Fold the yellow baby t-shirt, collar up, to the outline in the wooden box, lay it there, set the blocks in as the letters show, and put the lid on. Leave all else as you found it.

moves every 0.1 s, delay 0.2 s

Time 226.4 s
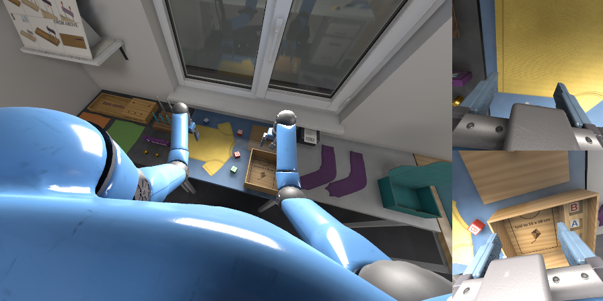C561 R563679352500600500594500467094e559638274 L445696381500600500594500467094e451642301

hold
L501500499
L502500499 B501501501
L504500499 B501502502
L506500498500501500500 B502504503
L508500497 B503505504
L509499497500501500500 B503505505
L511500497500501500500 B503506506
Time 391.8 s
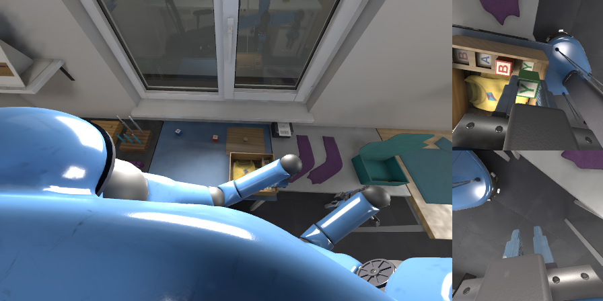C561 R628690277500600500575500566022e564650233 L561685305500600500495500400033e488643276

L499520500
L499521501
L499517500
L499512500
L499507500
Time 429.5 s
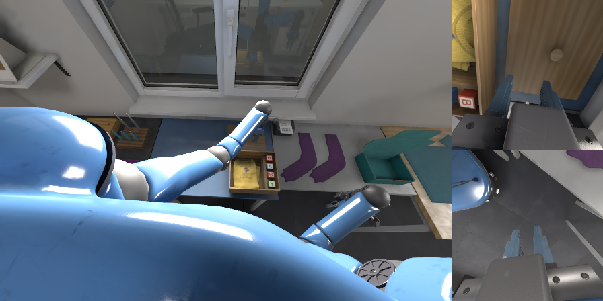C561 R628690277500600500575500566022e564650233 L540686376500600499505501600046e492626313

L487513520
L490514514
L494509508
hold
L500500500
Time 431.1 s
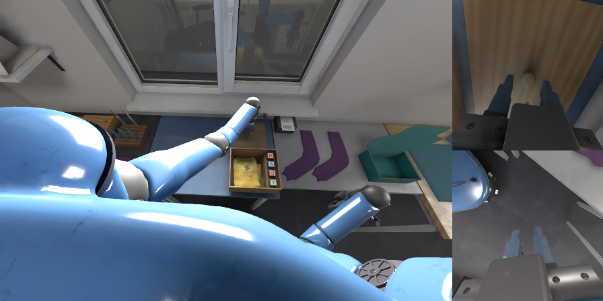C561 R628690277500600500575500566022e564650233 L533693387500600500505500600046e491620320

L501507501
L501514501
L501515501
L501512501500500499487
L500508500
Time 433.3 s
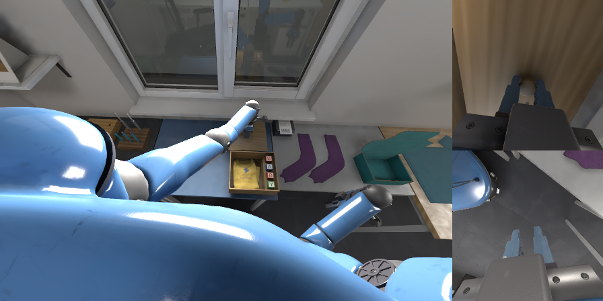C561 R628688277500600500575500566022e565649233 L534698387501600500505500600027e492616322

R500479500e500479500 L500478500e500479500
R500479500e500479500 L500478499e500479500
R500480499e500479500 L500479499e501478500
R500484499e499479499 L500482500e502476502
R499491499e499486499 L500489500e502482502
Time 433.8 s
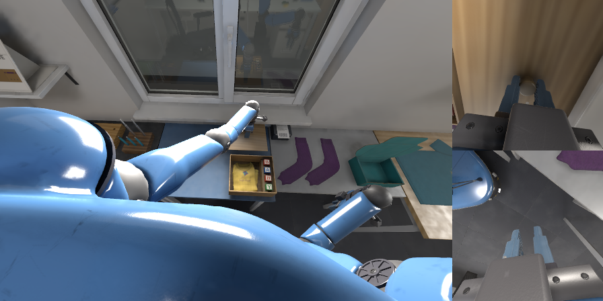C561 R628689277500600500575500566022e565649233 L534698387501600499505501600027e492615322

hold
R500499500
hold
hold
hold
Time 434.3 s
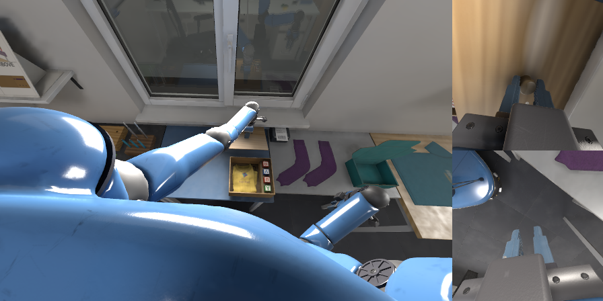C561 R628690277500600500575500566022e564650233 L534700387501600500505500600026e493616323

L500498497500500501500
L500499493
L500499490
L501499487
L501499485
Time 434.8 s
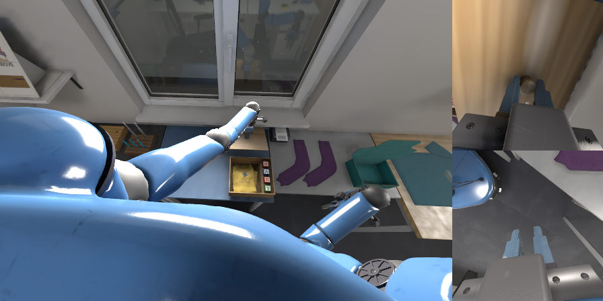C561 R628690277500600500575500566022e564650233 L534700386500600500505500600026e493617322

L501499483
L501499484
L501499486
L500499489
L500499492
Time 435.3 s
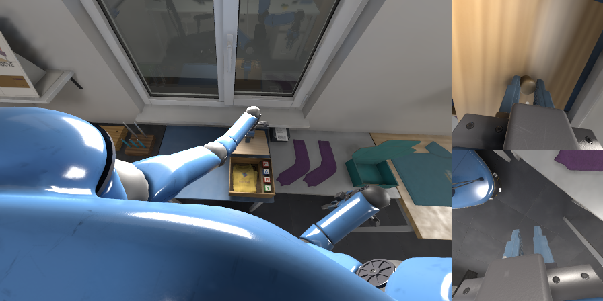C561 R628690277500600500575500566022e564650233 L534700377500600500505500600026e489628312

L500499496
hold
hold
L500499496502500500500
L501499491504500500500
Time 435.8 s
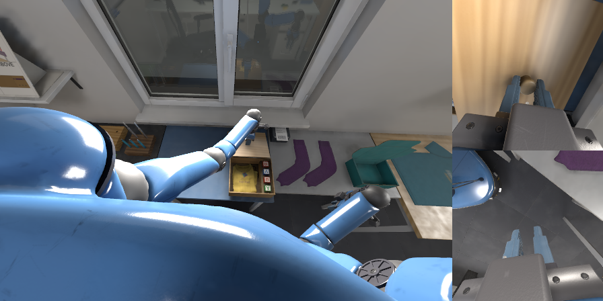C561 R628690277500600500575500566022e564650233 L534700374500600500505500600026e489629310

L502499483507500500500
L502498476508500499500
L502498469509500499500
L502499464509500500500
L503500461509500500500
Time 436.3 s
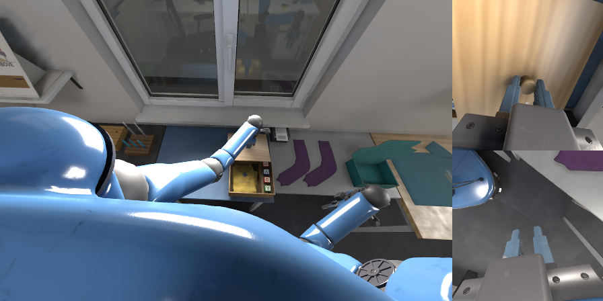C561 R628690277500600500575500566022e564650233 L535699366501599511505489599026e483640296

L503501461508500499500
L503502461505500500500
L503503462503500500500
L503503466
L503503471
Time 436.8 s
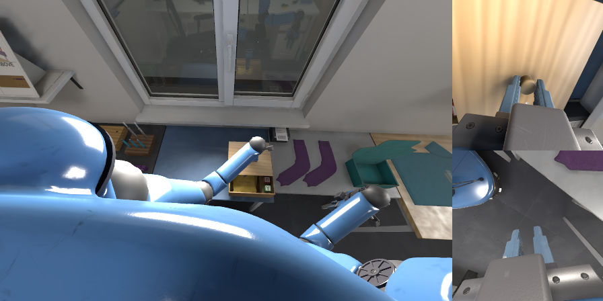C561 R628690277500600500575500566022e564650233 L537700345501597525505475597026e474647278

L502501478
L501500485
L500500493
L500500498
hold
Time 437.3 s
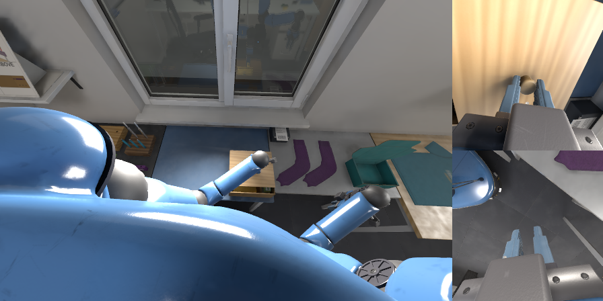C561 R628690277500600500575500566022e564650233 L538701332501597525505475597026e471649273

hold
hold
L500499497
L500500495
L500501494
L500500494500501500500
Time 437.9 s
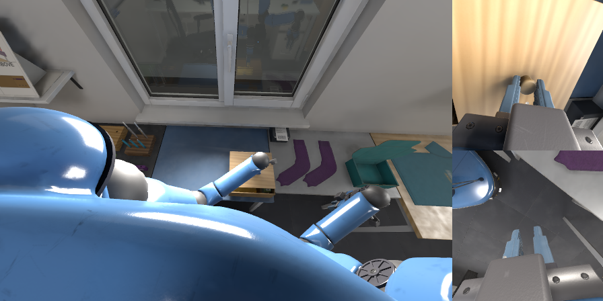C561 R628690277500600500575500566022e564650233 L538702331501597525505475597026e470649273

L500500494
L500500494
L500501494
L499501494
L499500495
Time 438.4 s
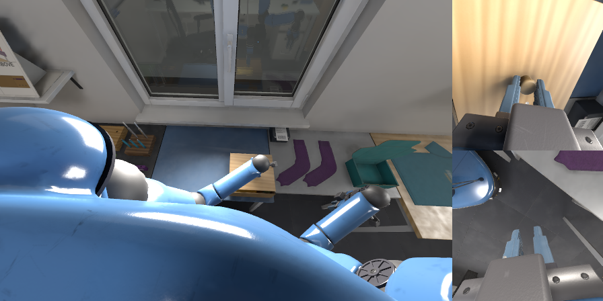C561 R628690277500600500575500566022e564650233 L538702328501597525506475597026e469649272

L500500495
L500501495
L500502495
L500502497
L500502499
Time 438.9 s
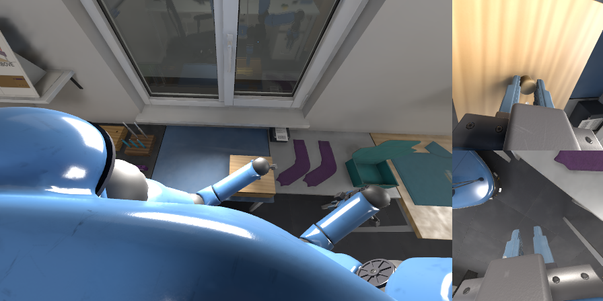C561 R628690277500600500575500566022e564650233 L538703325501597525506475597026e468649270

L500502499
hold
L500501500
L500502500
L500502500
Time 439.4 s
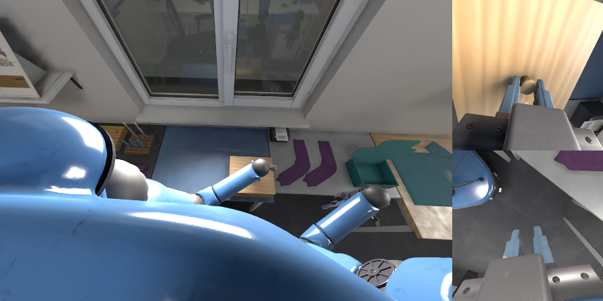C561 R628690277500600500575500566022e564650233 L538705325501597525506475597026e468650270

hold
L500501500
L500502500
hold
L500499500
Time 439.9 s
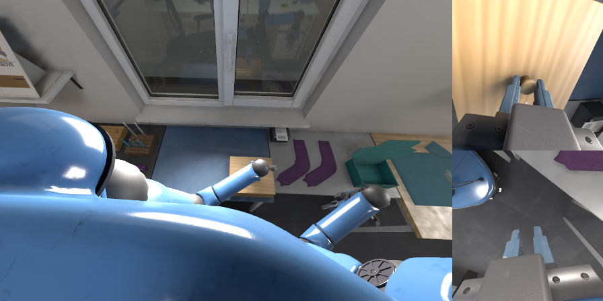C561 R628690277500600500575500566022e564650233 L538706325501597525506475597026e468650270

hold
hold
hold
hold
hold
L500500499
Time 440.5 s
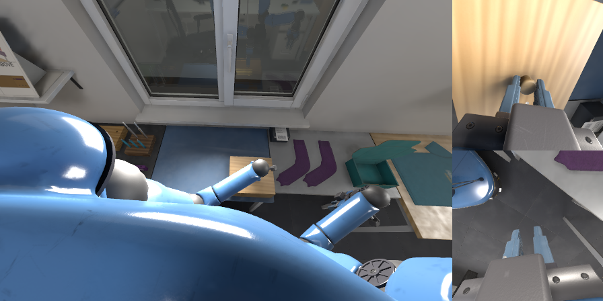C561 R628690277500600500575500566022e564650233 L538706325501597525506475597026e468649270

L500503499
L500506499
L500507499
L500508499
hold
hold
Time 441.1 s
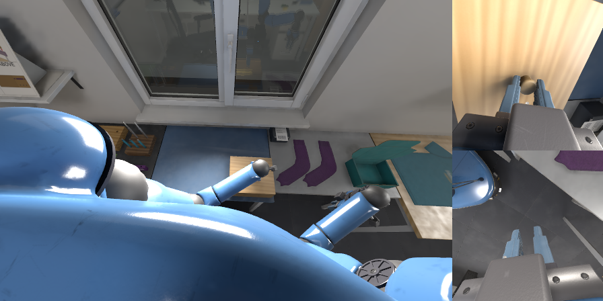C561 R629690277500600500575500566022e565650233 L539706325501597526505474596026e469650271

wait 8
L500506499
L500504499499500500510
L500504499499500500509
hold
L500503500
L500500499499500500505
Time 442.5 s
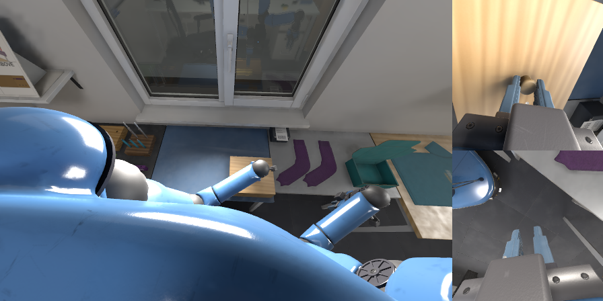C561 R628690277500600500575500566022e565650233 L538706325501597526506474596035e468650270

L500490498
R500500500500500500513 L500480496500500500514
L499476493500501500500
R500500500500500500526 L498478491499502500526
L496482488498506500500
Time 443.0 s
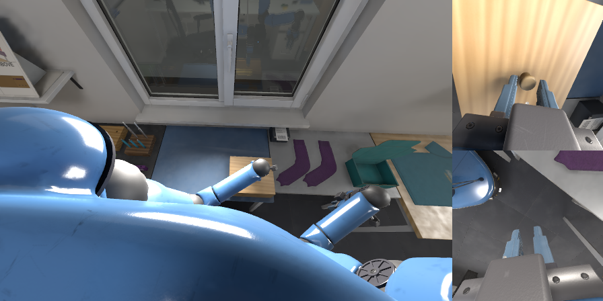C561 R628690277500600500575500566022e564650233 L538700323501597525506475597043e467650269

R500500500500500500518 L492485486497511501514
L487487483496513501500
R499499500500500500512 L483489481495514501516
L479492479494515502500
R500500499500500500513 L477494479494516502504
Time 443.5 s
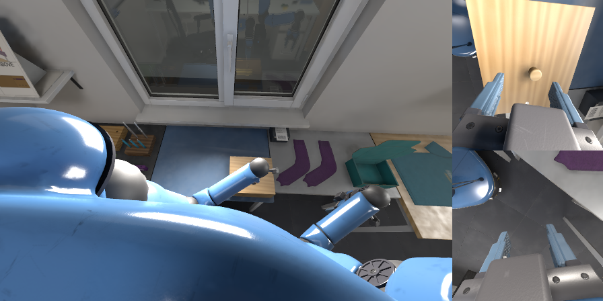C561 R628690277500600500575500566061e564650233 L535692317504598521520479596076e463650267

L477497479495516502500
R500500500500500500508 L478499480496516502500
L478500481497516502500
L478501482497516503500
L478502483497516503500
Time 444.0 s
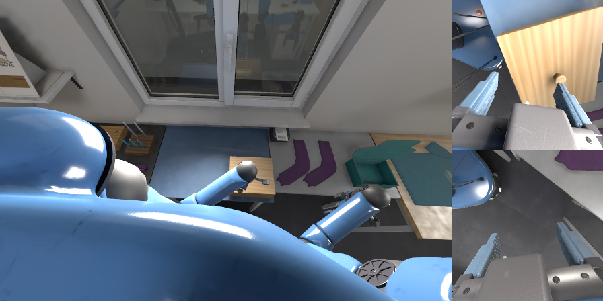C561 R628690277500600500575500566094e564650233 L522689304506599509551489585094e450651260

L478502484497515502500
L478502485497514502500
L479503486497514502500
L481503487498512502500
L483504489498511502500
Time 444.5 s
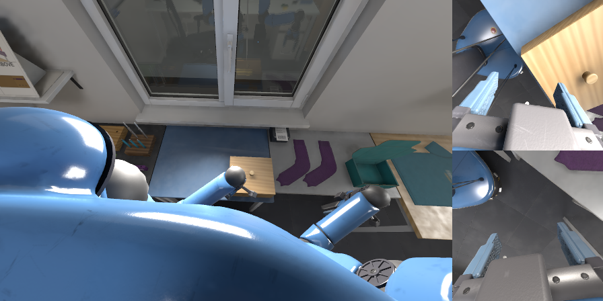C561 R628690277500600500575500566094e565650233 L511690296503600503572495569094e441650255

L485504491498510502500
L487504492499507502500
L492502495499504501500
hold
hold
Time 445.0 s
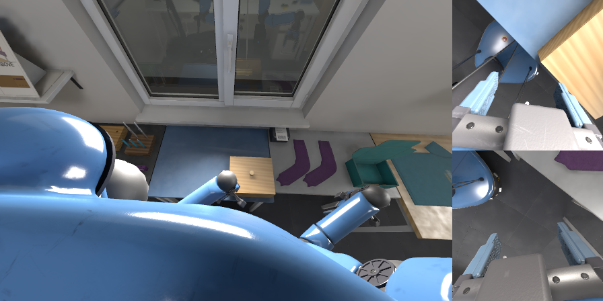C561 R628690277500600500575500566094e564650233 L502692290500600500585500553094e434648250

hold
hold
hold
hold
hold
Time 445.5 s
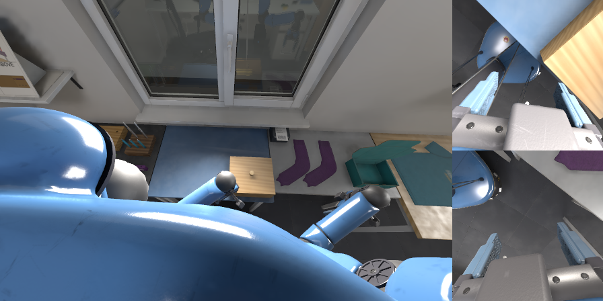C561 R628690277500600500575500566094e564650233 L501692290500600499585501552094e434648250

hold
hold
hold
hold
hold
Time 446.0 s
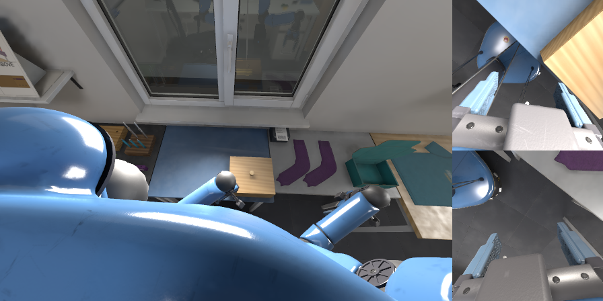C561 R628690277500600500575500566094e565650233 L501692290500600499585501552094e434648250

done
